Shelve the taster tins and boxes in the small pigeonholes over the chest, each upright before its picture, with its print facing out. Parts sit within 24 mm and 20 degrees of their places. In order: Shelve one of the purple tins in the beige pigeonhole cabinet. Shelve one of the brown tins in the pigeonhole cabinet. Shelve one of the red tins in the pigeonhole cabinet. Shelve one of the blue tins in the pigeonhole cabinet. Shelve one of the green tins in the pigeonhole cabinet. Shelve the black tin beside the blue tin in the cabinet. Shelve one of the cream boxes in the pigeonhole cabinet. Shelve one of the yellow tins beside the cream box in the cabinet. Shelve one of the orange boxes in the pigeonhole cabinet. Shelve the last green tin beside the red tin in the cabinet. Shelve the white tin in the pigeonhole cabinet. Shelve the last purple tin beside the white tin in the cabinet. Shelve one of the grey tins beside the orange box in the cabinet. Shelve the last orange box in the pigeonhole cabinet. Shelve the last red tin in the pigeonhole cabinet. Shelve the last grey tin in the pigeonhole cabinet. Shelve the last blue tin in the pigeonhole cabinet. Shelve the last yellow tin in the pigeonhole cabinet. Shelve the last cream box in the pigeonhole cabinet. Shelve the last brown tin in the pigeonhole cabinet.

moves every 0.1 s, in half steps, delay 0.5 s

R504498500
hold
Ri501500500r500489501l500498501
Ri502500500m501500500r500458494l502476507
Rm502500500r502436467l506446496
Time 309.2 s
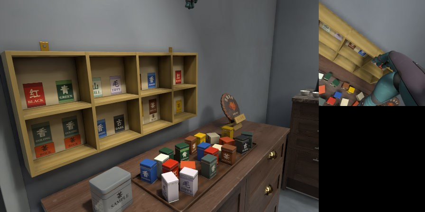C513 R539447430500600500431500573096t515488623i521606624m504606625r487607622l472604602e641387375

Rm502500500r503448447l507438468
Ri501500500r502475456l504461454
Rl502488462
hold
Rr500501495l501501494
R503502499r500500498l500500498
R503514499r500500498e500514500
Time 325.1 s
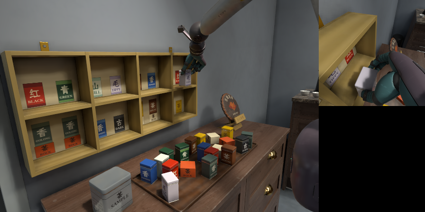C513 R533511484456581539567500574047t515515625i524577625m506577626r490543556l478542551e582435375

R494508506t500504500i500498500m500498500
R500510500t500499500i500501500m500501500
Rt500497500i500503500m500503500
Rt500496500i500505500m500505500
Rt500496500i500506500m500506500r500498504l500500503
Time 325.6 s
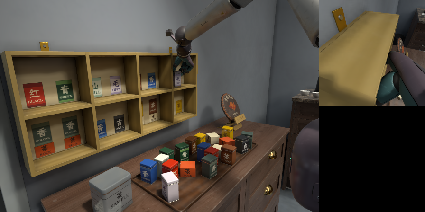C513 R521514495457581540569500572047t515515625i524577625m506577626r490543556l478542551e575444385

Rt500498500i500504500m500504500l500499503
Rt500500499r500498507l501498506
Rt500501500r500500504
Rr500500504l500500503
Rr500500502l500500502
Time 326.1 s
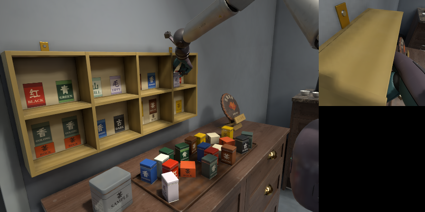C513 R520515496457581540569500572053t515511625i524580625m506580626r490543556l478542551e575446386

R508498491r500500502l500500502
R518496483r500500502
R537492464
R554490449r500499501
R565492439500496500500
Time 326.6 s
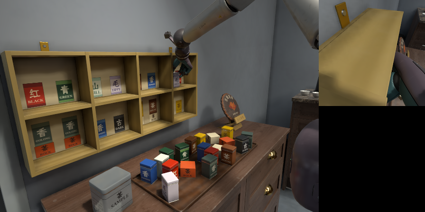C513 R520515496457581540569500572058t515510625i524583625m506584626r490541563l478540557e575446386

R567502439502492501500t500497500i500503500m500503500
R564520444502482501500
R561538449502474501500
R555546454501470503500
R547546459501470503500
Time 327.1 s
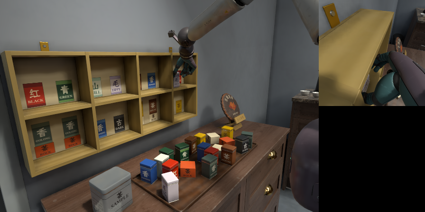C513 R526514491457581540569500572058t515510625i524583625m506584626r490541566l478540559e577442383

R542544463502470504500
R539542465502470504500
R540546464501470503500
R541548462499470502500
R542548463499468502500
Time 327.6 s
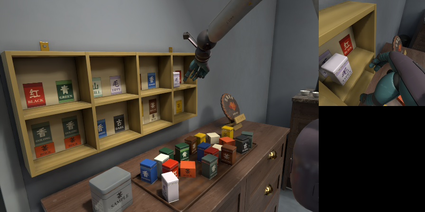C513 R537520481451580535558500581064t515508625i524586625m506586626r490540566l478540559e585434374

R541544465501468503500
R540542466501466503500
R547554459502456504500
R560568450502444504500
R572582442501432506500
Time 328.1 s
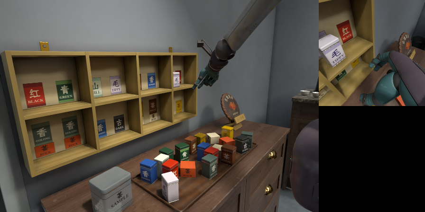C513 R544529474444579525541500591064t515507625i524586625m506586626r490540566l478540559e591433373

R579586439503426507500
R577590438501424506500
R573592437501422506500e599616501
R568592437500422504500
R566594437500424504500
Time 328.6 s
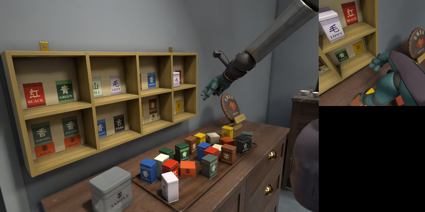C513 R552539466438578510517501598064t515507625i524586625m506586626r490540566l478540559e622444378

R561590441498428503500
R553586446498436503500
R534582453496448502500
R516582460497464501500
R502572471
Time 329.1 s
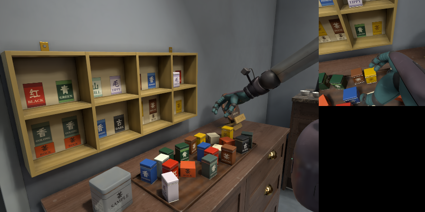C513 R568558452440576475462500592064t515507625i524586625m506586626r490540566l478540559e648468379

R496556481500490500500
R496534488
hold
hold
hold
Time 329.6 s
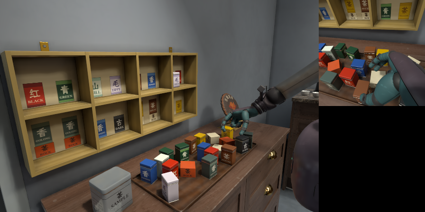C513 R577575442452574454431500572064t515507625i524586625m506586626r490540566l478540559e652484384

hold
R495504497
R490512494500498500500
R484524488500496500500
R482536487
R484542485500496500500
R487544487t500505500i500494500m500494500
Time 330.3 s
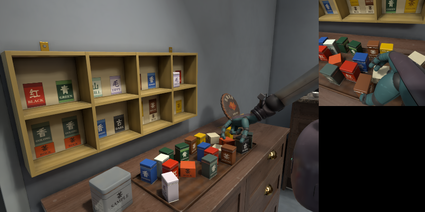C513 R576581440453574452429500570064t515507625i524586625m506586626r490540566l478540559e652489386

R492538490t500511500i500488500m500488500
R495532492t500511500
Rt500504500i500499500m500498500
R498510496t500509499i499498500m500498499r500500498l501500498
Rt501515498i499495499m500495498r500500497
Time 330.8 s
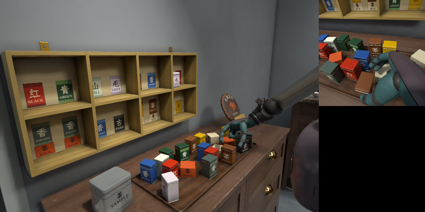C513 R574586439454574451427500569064t515507625i524586625m506586626r490540566l478540559e651493387

Ri499493499m500493498l501500497
Rt500516497i499490499m500491498r500500497
Rr500500497l500500498
R498494499l500500498
R499482497r500500497l500500498
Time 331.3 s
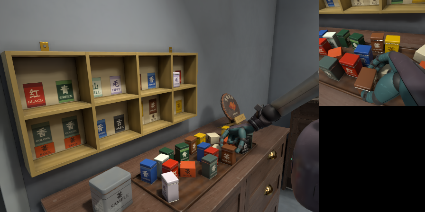C513 R573592438454574451427500568050t515514625i524579626m506579626r490540566l478540559e650497389

R499460497
R499430497r500501497l500501498
R498402499
R496378500500502500500
R481374500500510500500i500492499r500501498l500501498
R462382504500520500500
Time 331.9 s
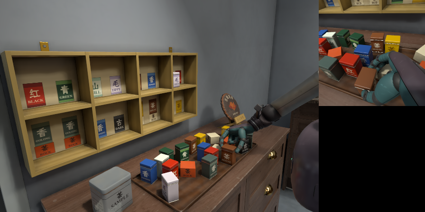C513 R573592438454574451427500568047t515515624i524577626m506578625r490540560l479540555e650497389

R438394508500534500500
R414398512500548500500r499502499
R394394514500562500500
R380388514500572500500
R372384511500576500500
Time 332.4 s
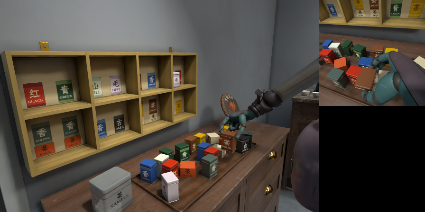C513 R572573438453574452428500569047t515515624i524577626m506578625r490541557l478541552e651483385

R370386507500580500500
R371392506500580500500
R373398502500582500500
R374402501502580501500
R375404499502582501500t502517498e304396458
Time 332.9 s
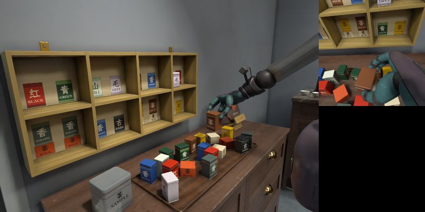C513 R555552442441574469454500589047t515515624i524577626m506578625r490543556l478542551e646464379

R378406498503580499500e321428465
R381412493503580499500e346464485
R392424491501574498500
R406438488498566499500
R428454490498552499500
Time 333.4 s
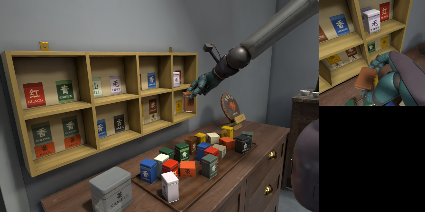C513 R529532445433574504506501600047t515515624i524577626m506578625r490543556l478542551e620441375

R450468492498536499500
R471480493500522500500
R486488496500512500500
hold
hold
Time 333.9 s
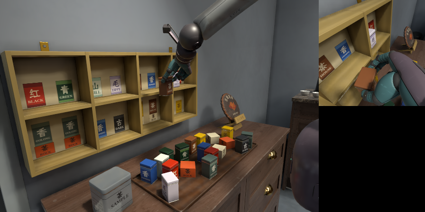C513 R508516446442574535552500586047t515515625i524577626m506578625r490543556l478542551e590433372

hold
hold
hold
hold
R504498500
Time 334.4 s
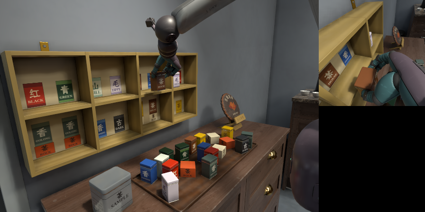C513 R500511445452574546569500572047t515515625i524577626m506578625r490543556l478542551e582435375

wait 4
R494500506
R485502516
R467506533500498500500
R452506550
R439508559500496500500
R435508561
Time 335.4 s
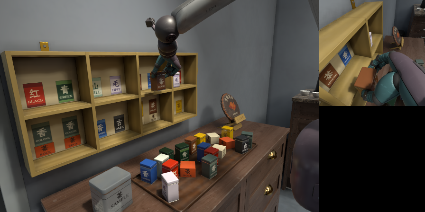C513 R500511445452574546569500572047t515515625i524577626m506578625r490543556l478542551e582435375

R441508555
R452508545502498501500
R469506530
R483508515t502513498i499494499m500494499
R494508506t501504500i500498500m500498500
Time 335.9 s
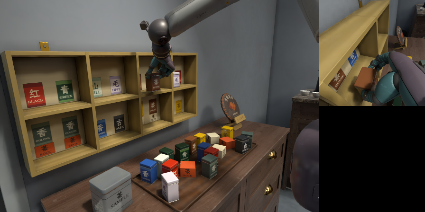C513 R494512451451575546569500573047t515515625i524577626m506578625r490543556l478542551e577440380

R499508502t500499500i500501500m500501500
R503506499t499497500i500503500m500503500
Rt499495500i500505500m500505500
R503502499i500505500m500505500r500498504l500499504
Rt500498500i500503500m500503500r500499504l500499503
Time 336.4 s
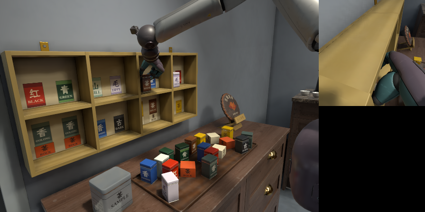C513 R484514461451575545567500574047t515515625i524577626m506578625r490543556l478542551e570447386

Rr500498507l501498506
Rr500500504l500499503
R506498494r500500504l500500503
R516498486r500500502l500500502
R532494473r500500502
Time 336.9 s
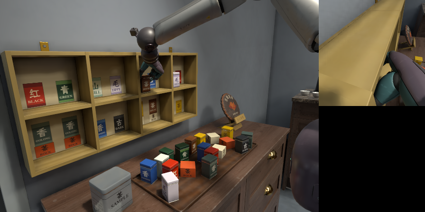C513 R483515461451574545567500574057t515510625i524582626m506582625r490543556l478541551e569448387

R551490454
R560494443r500500501l501500501
R558504438r500499501e543462470
R546526439501502503500t500495500i500505500m500505500
R529552440502502504500r500499501
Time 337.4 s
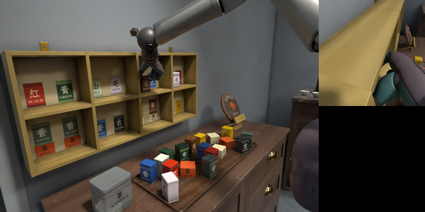C513 R484515460451574545567500574058t515510625i524583626m506584625r490541564l478540557e570448386

R523582434504504505500
R521610419506506506500
R529628402507506507500
R535636389508506510500e446544530
R541638384508506510500e440556535
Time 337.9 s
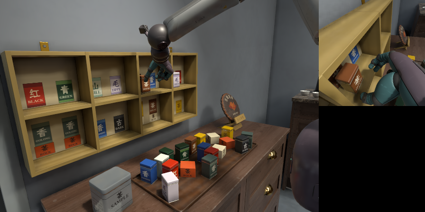C513 R493516450450574546567500574060t515509625i524584626m506584625r490540565l479540559e577440381

R547636378508506510500e429570538
R551632378509506508500e418582536
R554624378507506507500e410592533
R553612387507506507500e412596530
R546596401506506506500
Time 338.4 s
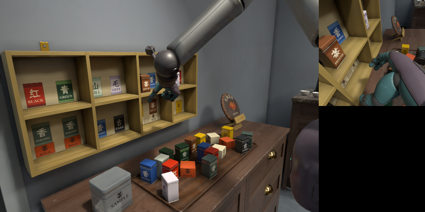C513 R497533437449570550570500572068t515505625i524588626m506588625r490540566l479540559e571444383

R535586425504504505500
R520584453
R507578478
R500566496
R498544503
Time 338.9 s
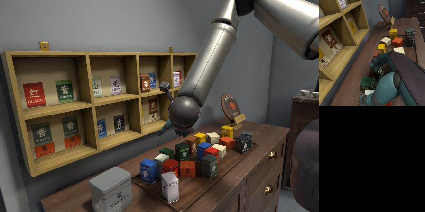C513 R507562411447564556573500569068t515505625i524588626m506588625r490540566l479540559e556459390

hold
hold
hold
R501500498
hold
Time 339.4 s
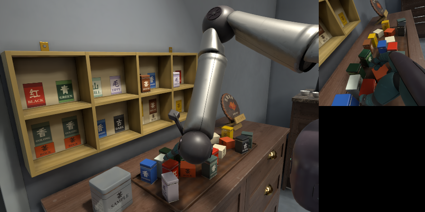C513 R511578402447562558574500567068t515505625i524588626m506588625r490540566l479540559e544476392

hold
R500504504
R496512507
R491526514502502501500
R488536516
R489542514
R493544512t500505500i499495500m500494500
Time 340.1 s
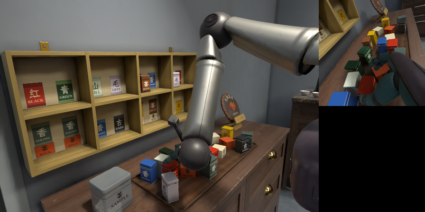C513 R511581402447562558574500567068t515505625i524588626m506588625r490540566l479540559e543478392

R496538507t500511500i499489500m500488500
R500530504t500511500i500489500m500488500
R499518502t500510500i500491500m500495500
Rt500498500i500499500
Rt500504499i500498499m500497499r500500499
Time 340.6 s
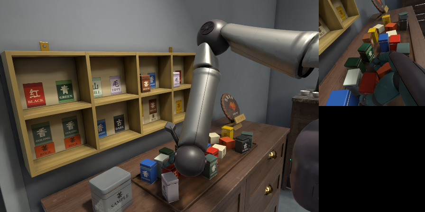C513 R508587405447561559574500567068t515505625i524588626m506588625r490540566l479540559e541483393

R503502499t500510498i499495499m500493498r500500497l500500498
Rt501516498i499493499m500492498
Rr500500497l501500497
R503494499t500516498i499492499m499490498r500500497
R503482499l501501498
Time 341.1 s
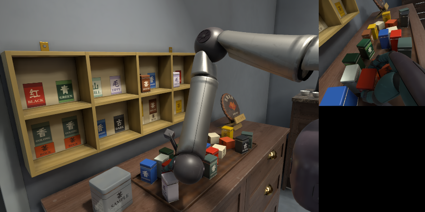C513 R508592406447561559574500567051t515513625i524578626m507579626r490540566l479540559e539488393

R503460499r500500497l500500498
R501432498i500492499l500500498
R496410491r500501497l500500498e529424495
R492402479
R482400458r500501498l500501498
R467400436
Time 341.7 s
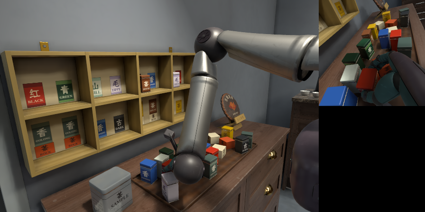C513 R508592406447561559574500567047t515515624i523577625m506577625r490540561l479540556e539488393

R448394417r500501498
R431386407500498500500
R415378403
R401376409r499502499l500501499e479446439
R388378419
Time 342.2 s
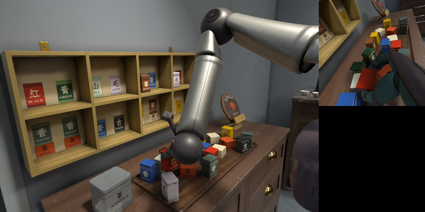C513 R507576403447562559575500567047t515514624i524576625m506577625r490541558l479540553e544474391

R379382430e473452426
R369386441e468458420
R361388450
R354394462499498502500
R346398474
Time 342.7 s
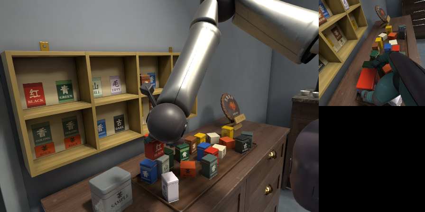C513 R493554386447562558574500567047t515514624i524576625m506577625r490542556l478541551e540461380

R344406484
R343412493502498501500
R356424499
R374436505
R403452507
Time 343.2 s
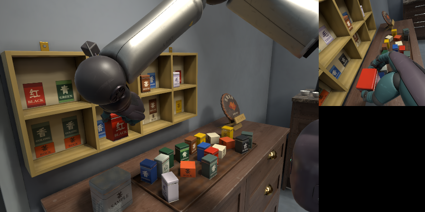C513 R466532374447562558574500567047t515514624i524576625m506577625r490543556l478542551e534455366

R432466507
R461478506
R481488504
hold
hold
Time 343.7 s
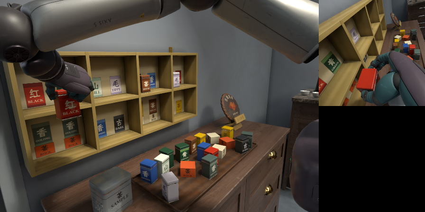C513 R436515372447562558574500568047t515514624i524576625m506577625r490543556l478542551e522461355

hold
hold
R496498507
R485500519
R466502538
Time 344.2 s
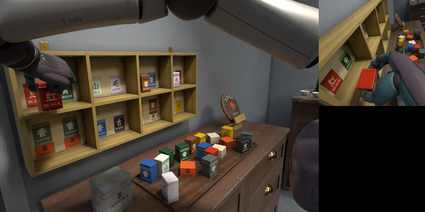C513 R427511373447562558573500568047t515514624i524576625m506577625r490543556l478542551e517466349

R453506555500498500500
R442506565
R440506569
R444506562
R456506555
R472506537
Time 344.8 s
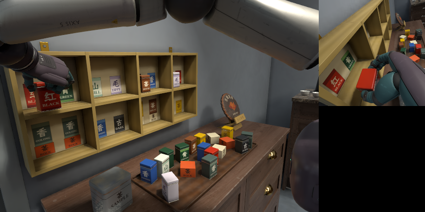C513 R424511375447562558573500568047t515514624i524576625m506577625r490543556l478542551e516468349

R487506520t500513498i499494499m500493499
R497506508t500504500i500498500m500498500
R502508504t500499500i500501500m500501500
R504506500t500497500i500503500m500503500
Rt500496500i500505500m500505500
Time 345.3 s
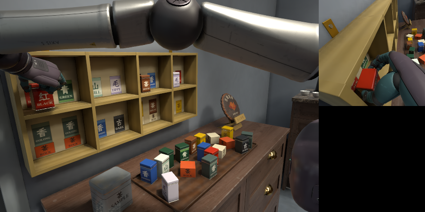C513 R412513388447562557573500568047t515514624i524576625m506577625r490543556l478542551e509483343

hold
Rt500498500i500504500r500498502l500499502
Rr500499504l500499503
Rt500501500r500498507l501498506
Rl501499504
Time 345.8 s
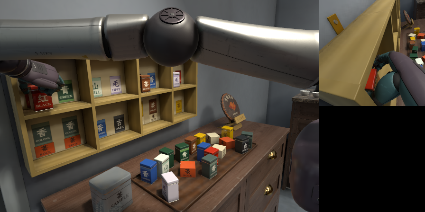C513 R410515391446562557573500569051t515512624i524578625m506579625r490543556l478542551e507488340

Rr500500504
R507498500r500500502l500500502
Rr500500502
R509498501r500500502
Rr500500502l501500501
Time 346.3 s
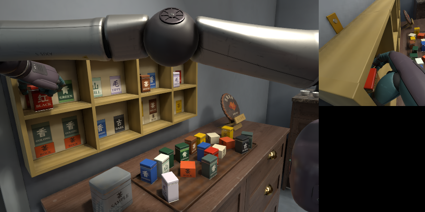C513 R410515391446562557573500569058t515510624i523583625m506583625r490541560l478541554e507488340

R507496500
Rr500499501
Rl500499501
R508498495
R515498488
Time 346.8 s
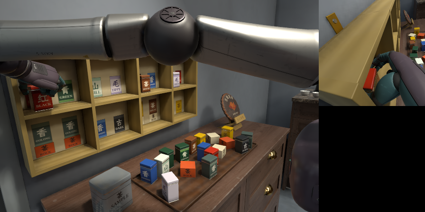C513 R410515391446562557573500569057t515510625i523583625m506583625r490541564l478540558e507488340

R532494473
R551490454
R569488444500494500500
R582492450498486499500
R591502468497474498500t500496500i500504500m500505500
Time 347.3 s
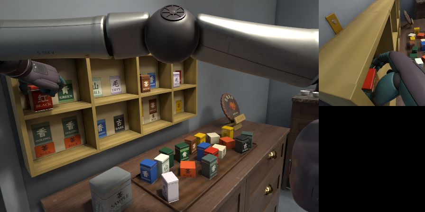C513 R410515390446562557573500569057t515510625i523583625m506583625r490540566l478539559e507487341

R598514491496460495500
R606526508494448494500
R616538522494436491500
R625548527495428490500e656412594
R628556534496422488500
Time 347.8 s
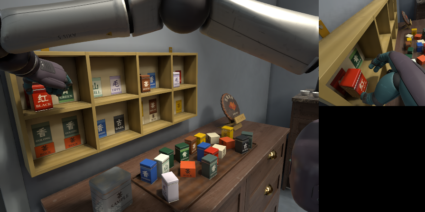C513 R420514382444562555570500571058t515510625i523583625m506583625r490540566l478539559e514472350

R626564537497420486500
R621570541497420486500
R615576547497420486500e648478561
R607580551499420487500e640504567
R602584555501420487500e635532578
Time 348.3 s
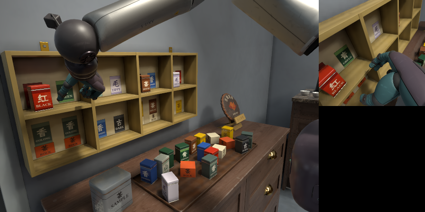C513 R440520384430565529538500592065t515507625i524587625m506587625r490540566l478539559e539452368

R596588561501420487500
R590592567503420488500
R584598572504420490500
R578602578505420492500
R572606581507422493500
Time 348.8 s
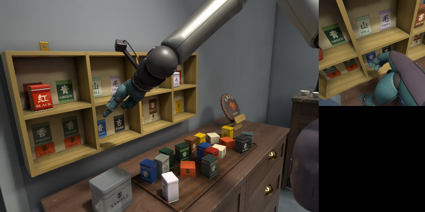C513 R462534392431571490485499599065t515507625i524587625m506587625r490540566l478539559e569444382

R565606581509426494500
R554600572509434494500
R543596556508446495500
R526592530505460496500
R512586510504476498500
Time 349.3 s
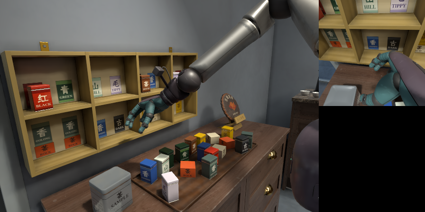C513 R479553404451577459435500576065t515507625i524587625m506587625r490540566l478539559e592458398

R502570497501488498500
R498548492
R497526493500498500500
hold
hold
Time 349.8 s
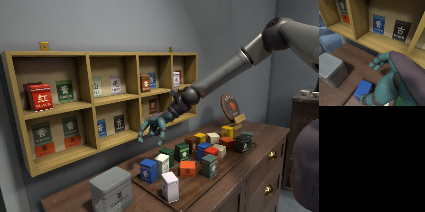C513 R489573416473581447411500545065t515507625i524587625m506587625r490540566l478539559e597480408

hold
R501498498
hold
hold
R499498497
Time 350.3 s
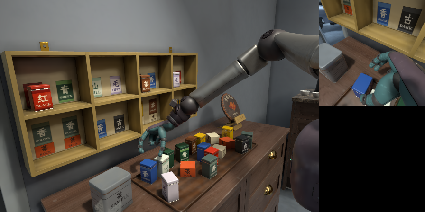C513 R489581415475581446409500542065t515507625i524587625m506587625r490540566l478539559e595489411

R497498498
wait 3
R500504493t500498500i500502500m500501500
R499512487
R496526481
R495536478
R494542480
R496544483t500505500i500494500m500494500
